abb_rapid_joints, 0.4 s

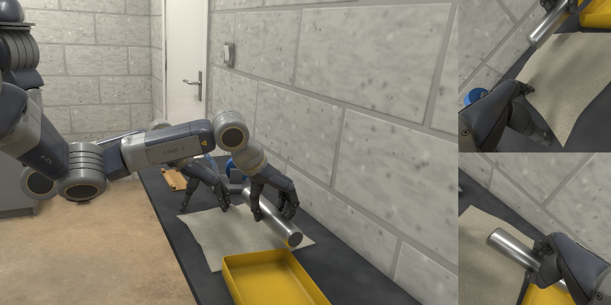R joints -45 49 58 79 -31 -70 -18, 610 -107 94, 0 0 -100, 100 5 0, 35, tips 15 20 124, 20 70 125, 4 71 125, -13 72 121, -28 70 109. L joints -36 17 31 92 -4 -70 -9, 522 104 16, -1 0 -100, -98 21 1, 96, tips 15 11 123, 21 -104 125, 2 -109 125, -13 -105 122, -28 -104 103. Torso joints 592. Base. Camera 257 -754 483, 34 88 -32, 94 -34 5
T_ROB_R: MoveAbsJ [-45.2,49.2,58.1,78.8,-30.9,-70.1,-18.1], vmax, fine, tool0;
T_ROB_R: g_MoveTo 35.3;
T_ROB_R: Set_thumb [14.6,20.2,124.4];
T_ROB_R: Set_index [20.4,70.1,125.4];
T_ROB_R: Set_middle [3.9,70.9,124.8];
T_ROB_R: Set_ring [-12.5,72.1,121.2];
T_ROB_R: Set_little [-28.1,70.0,109.4];
T_ROB_L: MoveAbsJ [-36.2,17.0,30.8,92.0,-3.6,-70.1,-8.6], vmax, fine, tool0;
T_ROB_L: g_MoveTo 96.0;
T_ROB_L: Set_thumb [14.8,11.3,123.3];
T_ROB_L: Set_index [21.3,-103.8,124.8];
T_ROB_L: Set_middle [1.7,-109.2,124.9];
T_ROB_L: Set_ring [-12.7,-105.4,122.0];
T_ROB_L: Set_little [-28.0,-103.6,102.7];
Set_torso [592.3];
Set_base [0.0,0.0,0.0];

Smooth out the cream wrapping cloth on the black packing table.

T_ROB_R: MoveAbsJ [-45.3,49.2,58.0,79.2,-30.9,-70.4,-18.2], vmax, fine, tool0;
T_ROB_R: g_MoveTo 20.6;
T_ROB_R: Set_thumb [14.5,47.2,117.1];
T_ROB_R: Set_index [20.1,55.3,121.6];
T_ROB_R: Set_middle [4.2,64.5,123.0];
T_ROB_R: Set_ring [-12.3,70.1,120.9];
T_ROB_R: Set_little [-27.5,68.0,109.3];
T_ROB_L: MoveAbsJ [-39.8,17.4,29.6,93.9,-10.3,-71.6,2.0], vmax, fine, tool0;
T_ROB_L: g_MoveTo 95.9;
T_ROB_L: Set_thumb [14.8,9.7,123.8];
T_ROB_L: Set_index [20.5,-103.2,125.0];
T_ROB_L: Set_middle [3.3,-103.0,125.5];
T_ROB_L: Set_ring [-12.6,-103.3,121.7];
T_ROB_L: Set_little [-28.0,-102.7,103.1];
